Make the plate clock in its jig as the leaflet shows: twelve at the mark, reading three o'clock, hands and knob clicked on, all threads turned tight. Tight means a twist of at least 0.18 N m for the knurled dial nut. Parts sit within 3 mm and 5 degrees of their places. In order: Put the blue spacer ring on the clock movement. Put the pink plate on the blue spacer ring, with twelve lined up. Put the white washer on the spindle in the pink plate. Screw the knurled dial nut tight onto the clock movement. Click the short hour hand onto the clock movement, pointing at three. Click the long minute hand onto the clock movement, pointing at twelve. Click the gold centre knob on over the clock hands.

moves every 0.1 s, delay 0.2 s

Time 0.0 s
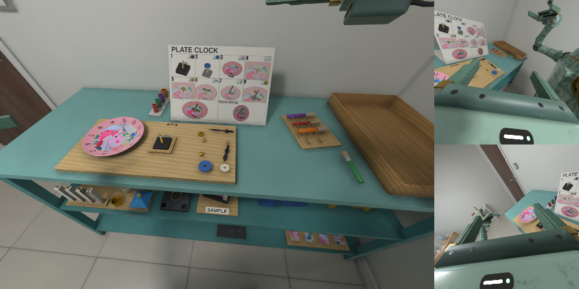C547 R509498309412510546546536581110e604548282 L415543297592507539539487409110e380592229 E505547

hold
R500497499 L500497499
R500491498e502490496 L500491498e497489495
R500484497e503482492 L500484498501500500500e496479491
R500477496501500500500e502477491 L500478497e495474492
R500474498e501474492 L500474498e494473495
R500475500e500475493 L500475500e494474496
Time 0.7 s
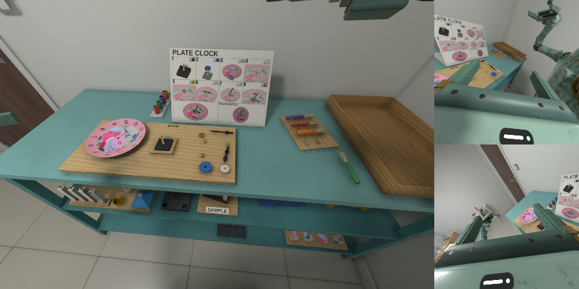C546 R509497311412509546546536581110e605547283 L415542299592507538539488409110e379590230 E505547

R500479500e500478493 L500479500e496477496
R500481500e500481493 L500481500e497478496
R501481500e500481493 L500481500e498478496
R500480500e500480493 L500480500e498477496
R500480500e500478493 L500480500e497476496
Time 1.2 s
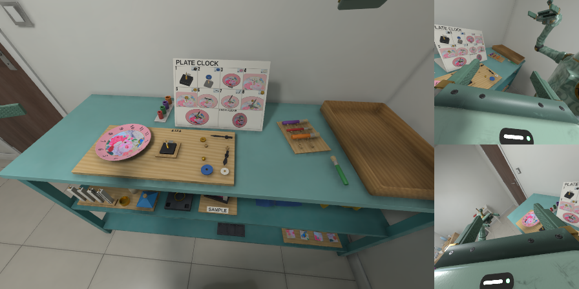C547 R510496316412510546546536581110e605546283 L415541304592507538539488409110e377588233 E505547

R500481500e501479493 L500480500e497477496
R501481501e501480493 L500481500e497477496
R501484501e501482493 L500484501e498478495
R500490501e502487493 L500490501499500500500e500482494
R500496501 Le500490496
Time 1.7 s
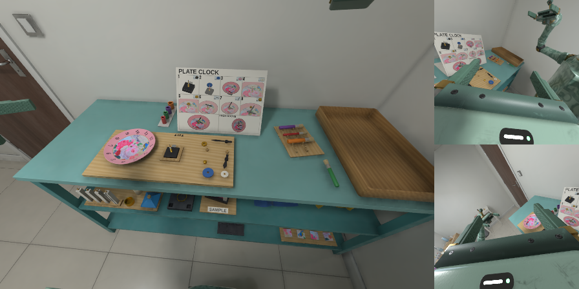C547 R510497321412510546546536581110e606546284 L416542309592507538539488409110e376587235 E505547

R500500501499500500500
R500500501
hold
hold
B500501500
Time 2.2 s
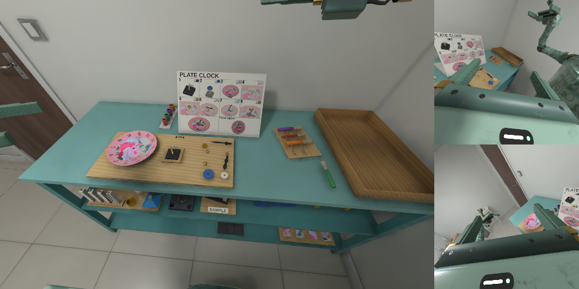C547 R510499322412510546546537581110e606547284 L416544310592507538539487409110e376587234 E505547

B502507500
L500499500 B506516500
B509527500
B512538500
B515547499
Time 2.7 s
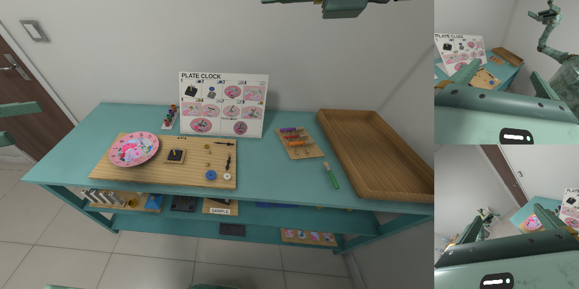C546 R510499322412510546546537581110e605547284 L416543310592507538539487409110e375587235 E505547

B518553499
B520557500
B520560500
B520561499
B520560499
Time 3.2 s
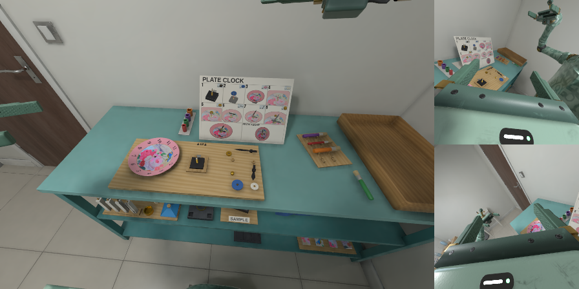C547 R510499322412510546546537581110e606547284 L416544310592507538539487409110e376587234 E505547

B519556500
B517551500
B514543499
B511534499
B508524500
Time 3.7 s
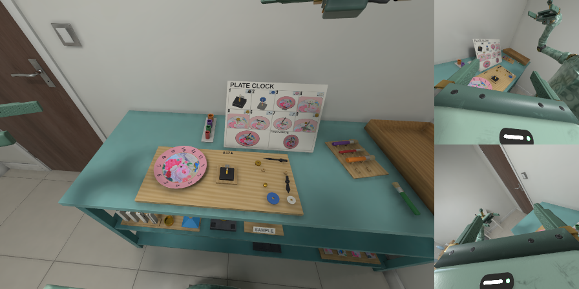C547 R510499322412510546546537581110e607547283 L416544310592507538539486409110e377587234 E505547

B505513500
hold
hold
hold
hold
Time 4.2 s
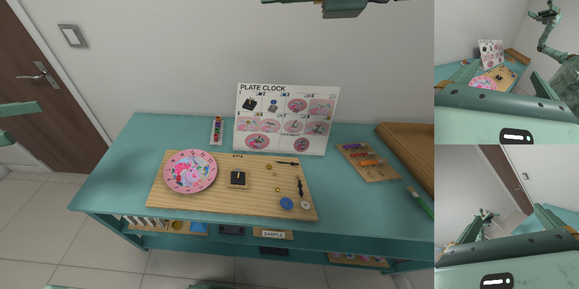C547 R510499322412510546546537581110e606547284 L416544310592507538539487409110e376587235 E505547

hold
hold
hold
hold
hold
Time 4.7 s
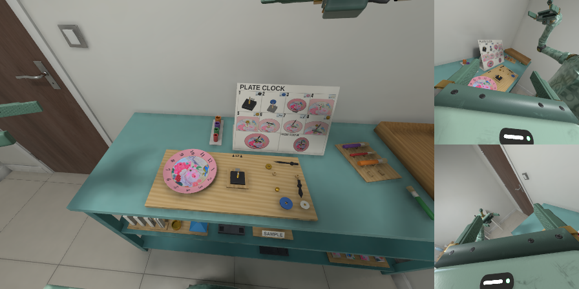C547 R510499322412510546546537581110e606547284 L416544310592507538539487409110e376587235 E505547

E499501
E486510
E464525
E448536
E451535
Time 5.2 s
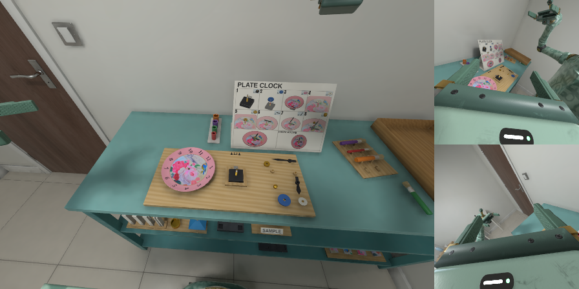C548 R508498323410510543543537582110e605546287 L414543307591507541542487410110e376587231 E503548

hold
hold
hold
hold
hold
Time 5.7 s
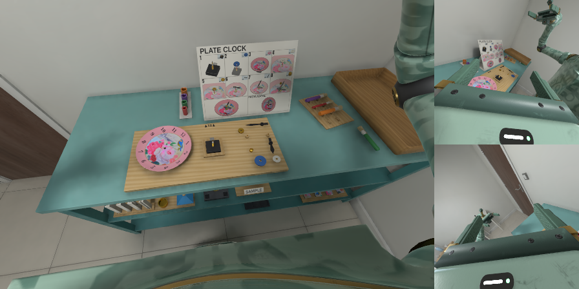C556 R490496325404510525527537589110e592544309 L400541292581507558558487420110e378584210 E492556

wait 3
L501500502500500499500
L504500506500500498500
L507501511500499497500e500500501
L509502515499499495500e499499500
L512503519499499493500e499500502
L515503523499498491500e500502503
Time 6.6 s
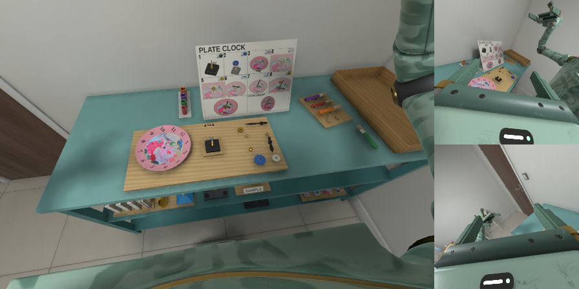C556 R490496325404510525527537589110e592544309 L403541296581504558558484420110e378584211 E492556

L517503525498497489500e501502504
L520505527496496487500e501502504
L522506528495496485500e501502504
L523508528494495482500e501503504
L523511528493495481500e501503504
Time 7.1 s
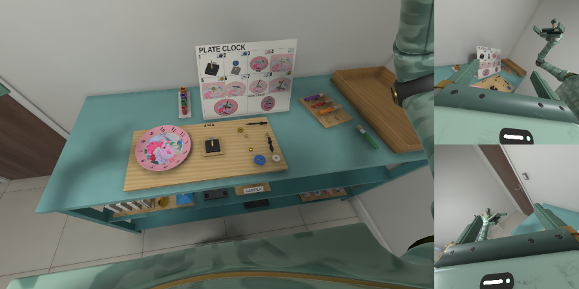C556 R490496325404510525527537589110e592544309 L412543309578491562557468424110e378585213 E492556

L523515527491494480500e501502504
L523519526489493479500e502502503
L523523523487492478500e502503503
L521528519485491478500e501502502
L519534515483490479500
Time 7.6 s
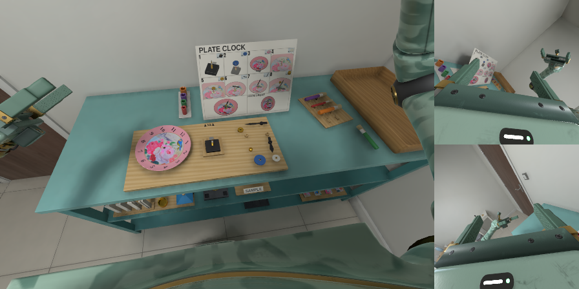C556 R490496325404510525527537589110e592544309 L425552324565476572546436438110e379586216 E492556

L518539511481489480500
L517543505481489482500
L515545499481489484500
L514546494480489486500e499499502
L512547490480490489500e497497503
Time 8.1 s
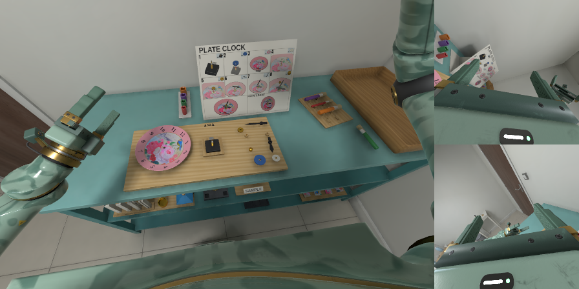C556 R490496325404510525527537589110e592544309 L436572330541484590525407472110e380588216 E492556

L510545486482490492500e498498502
L508542483483490493500e499499502
L507537481485491495500e499499501
L505532481486493497500e499500501
L504526482488494498500e499500501
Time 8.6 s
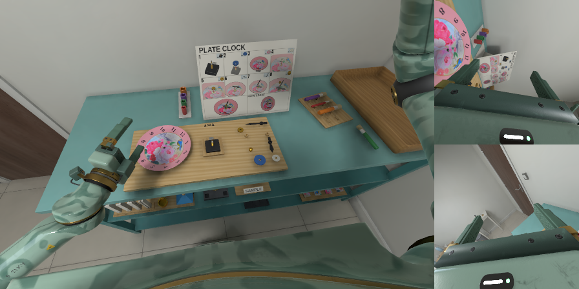C556 R490496325404510525527537589110e592544309 L441597323521511597508401510110e380588217 E492556

L503521484491495499500e500500501
L502515488494496500500
L501510492496498500500e500500500
L501505495497499500500e498498502
hold
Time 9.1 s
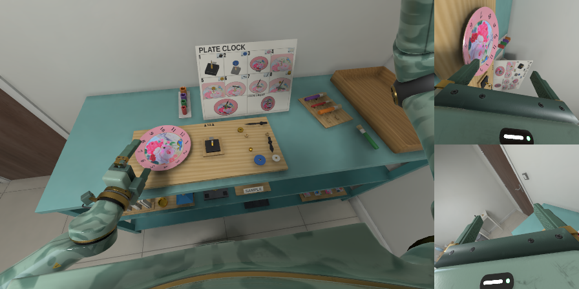C556 R490496325404510525527537589110e592544309 L443608315513527595504404527110e380588216 E492556

hold
hold
hold
R499500498500499500500
R498500495501497501500
R497500492502494503500e502504499
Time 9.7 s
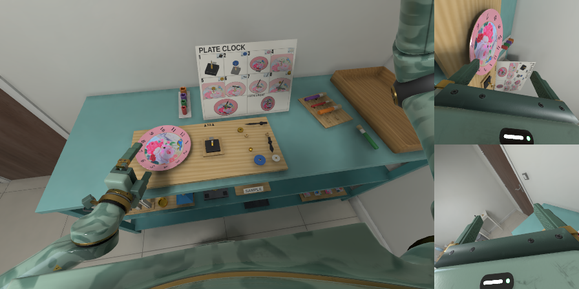C556 R490496325403510524526537589110e591544309 L443610314512530595504404529110e380588217 E492556

R496501489503492505500e505505497
R496500486503491506500e504507497
R496498484503489508500e503509497
R497497484502489511500e504511496
R500494486501489514500e505513495
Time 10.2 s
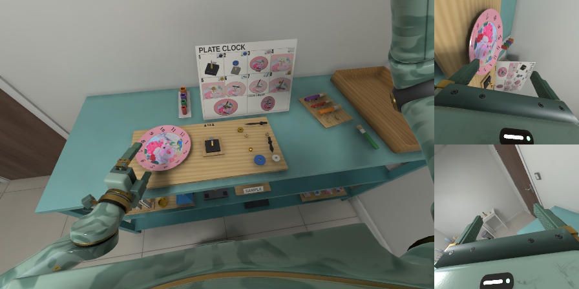C556 R487496318400500509509533594110e593547308 L443610314512530595504404529110e380588217 E492556

R503491488500491516500e505514494
R505490493498494519500e506514493
R508489501496497521500e505515493
R512489512494501522500e506517492
R515493523491507521500e507516491
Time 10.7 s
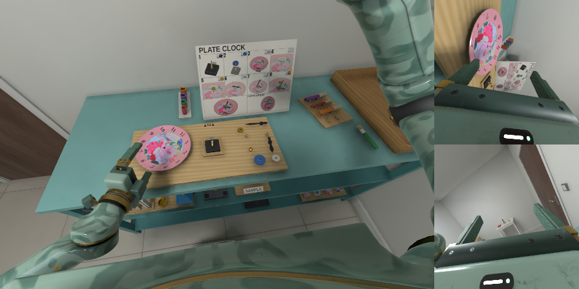C556 R489491314405468496485533593110e596555304 L443610314512530595504404529110e380588217 E492556

R517500534487512519500e508517489
R519511544484517517500e508517488
R520524553481523512500e508516488
R521540557478526505500e509515487 L500500500
R521558558476528497500e509514487
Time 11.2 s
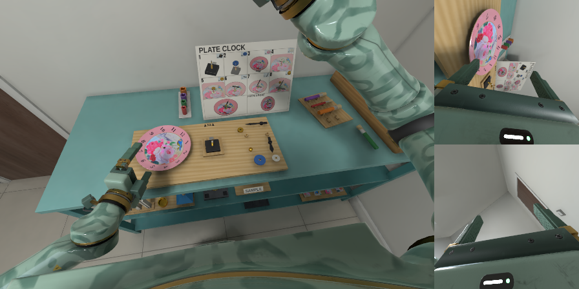C556 R499495334425441530495551586110e600563298 L443610314512530595504404529110e380588217 E492556

R521573552475528490500e508513487
R522587543473526483500e508512486
R522597530472523477500e508511486
R524602515473518471500e507510487
R525603501473513467500e507509487
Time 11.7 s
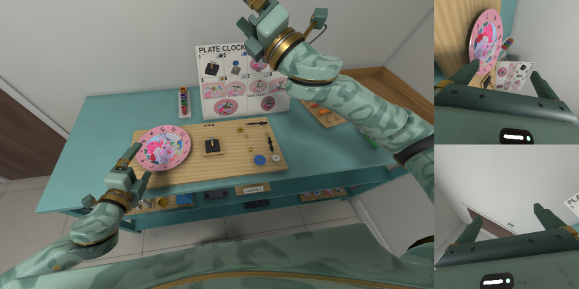C556 R510531359444477580539577550110e604570292 L443610314512530595504404529110e380588217 E492556

R526600487473508466500e506507488
R527591476474503466500e506506489
R527581467476498467500e505506490
R527570463478495469500e505505490
R525558461479493473500e504504491
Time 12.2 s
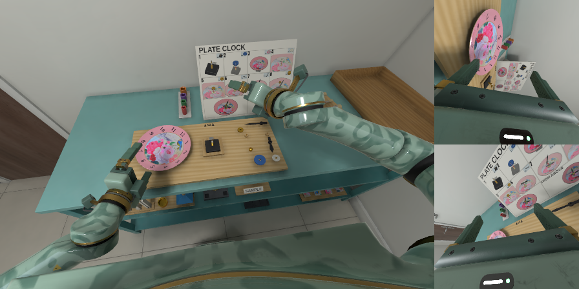C556 R524585354467548581586550506110e608574284 L443610314512530595504404529110e380588217 E492556

R522547462481491476500e503503493
R520537466484490480500e503503494
R517528471487491484500e503502495
R514520477490493488500e502502496
R509512484493495492500e501501498
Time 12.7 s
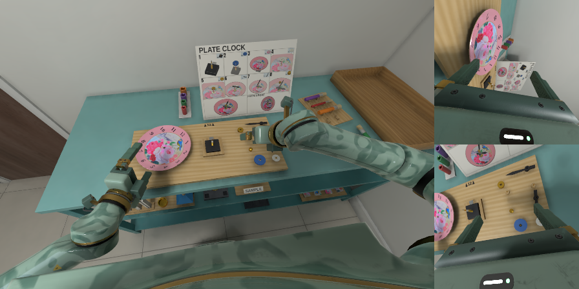C556 R537614332488585552599507512110e611577278 L443610314512530595504404529110e380588217 E492556

R505506490495497495500e500501500
R502502496
hold
hold
R500510500500500500460
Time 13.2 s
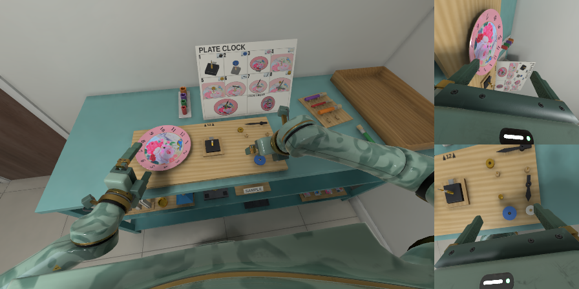C556 R540618327493589545599500517110e611577277 L443610314512530595504404529110e380588217 E492556

R501522501500500500460
R502527501500500500460
R502528500500500500488
R501523499
R501517499
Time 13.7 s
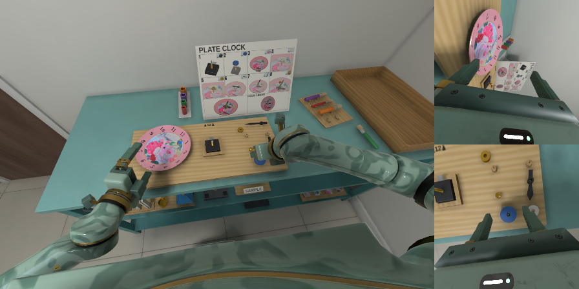C556 R540629328493589544599500517062e611581274 L443610314512530595504404529110e380588217 E492556

R500513499
R500511500
R500506500
hold
hold
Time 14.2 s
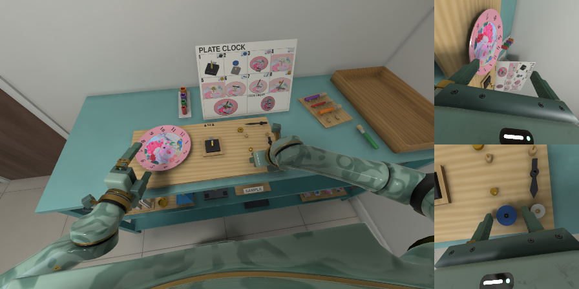C556 R540636328493589544599500517062e610583273 L443610314512530595504404529110e380588217 E492556

hold
hold
R499500501
R499500502500500500475
hold
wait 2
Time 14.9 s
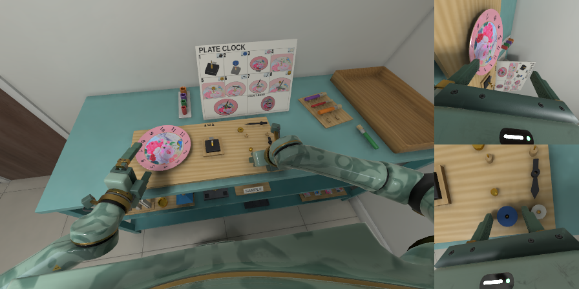C556 R540636328493589544599500517043e610583273 L443610314512530595504404529110e380588217 E492556

R500497500
R500487500500500500492
R500475500
R498468500
R495467501
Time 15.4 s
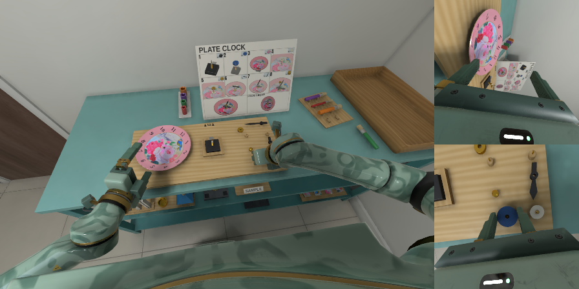C556 R540631328492589545599500517043e610581274 L443610314512530595504404529110e380588217 E492556

R483471504500498500500
R470478506500496500500
R459488507500495500500
R452496507501495500500
R450499508501495500500
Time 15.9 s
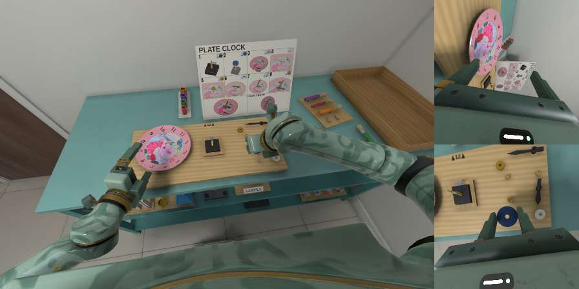C556 R528617331490589544598500522043e601582285 L443610314512530595504404529110e380588217 E492556

R451499508500495501500e456511516
R454499507500494501500
R459500506501495500500
R472505504501497500500
R486510502500498501500
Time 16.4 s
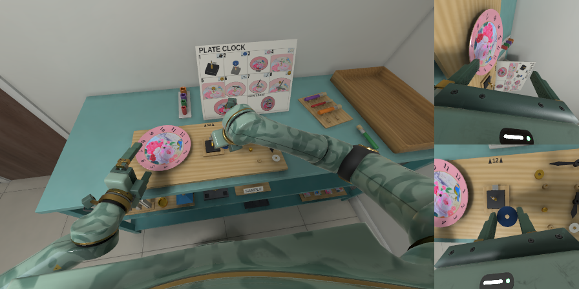C556 R504617335486589543595500530043e582586293 L443610314512530595504404529110e380588217 E492556

R495507500500499501500
R500502500
hold
R500500500
hold
hold
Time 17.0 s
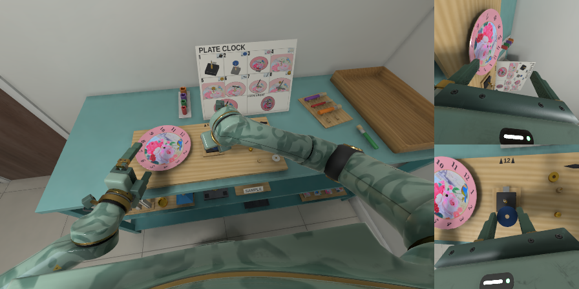C556 R498620336485589543595500532043e575588295 L443610314512530595504404529110e380588217 E492556

hold
R497500509
R493501519
R491503521
R492505517
R496510510
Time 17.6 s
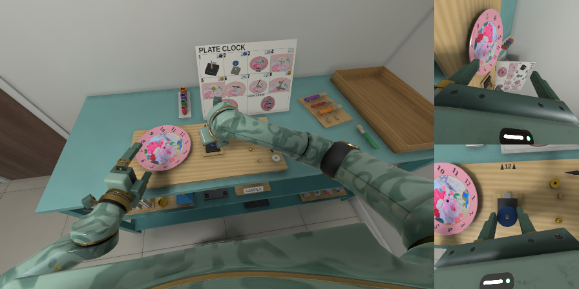C556 R496621342485589543595500532043e573587296 L443610314512530595504404529110e380588217 E492556

R499515503
R501517500
R501517499
R500518499
R500516499
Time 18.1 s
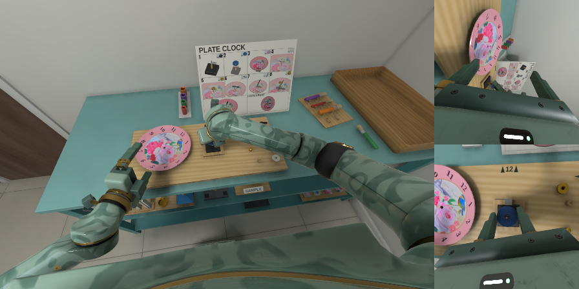C556 R495628345485589543595500532043e570587296 L443610314512530595504404529110e380588217 E492556

R500510500
hold
hold
R500499500500500500515 L502515495496498500460
R500497500 L503530490491496500460
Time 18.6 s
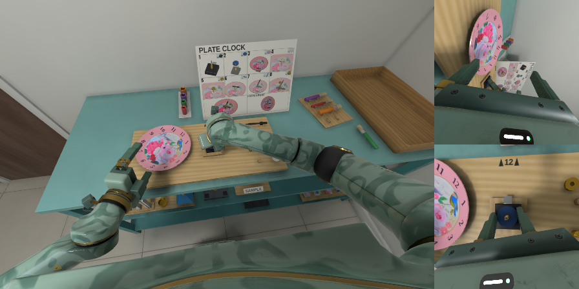C556 R495634345485589543595500532043e570589295 L443610314512530595504404529110e380588217 E492556

R501488499 L503534490490496501460
R501477500 L503532492492496501460
R500470500500501500500 L502528497495497500460
R499467500500502500497e495493507 L501522501498499500482
R499462501500505500500e491492509 L500512502
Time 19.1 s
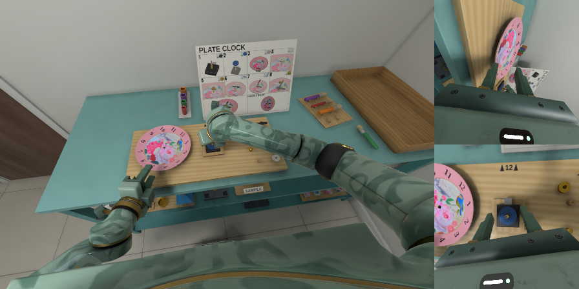C556 R495625345485589543595500532058e570587297 L444627310505543590502410543025e386594215 E492556

R500458502500508499500
R500457502500510499500
R500458502500510500500
R500465502500509500500
R500474501500506500500
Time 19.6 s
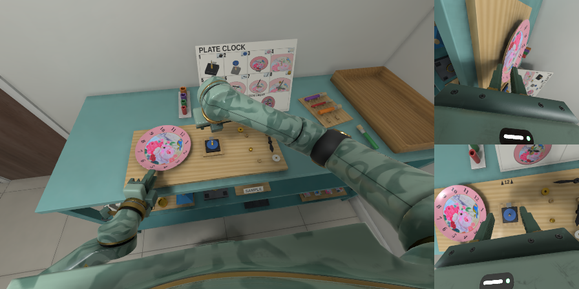C556 R495603346492589545598500518055e565579303 L444630311505543590502410543018e387595215 E492556

R500485500500503500500
R500495500
hold
hold
L501505505
L501509510
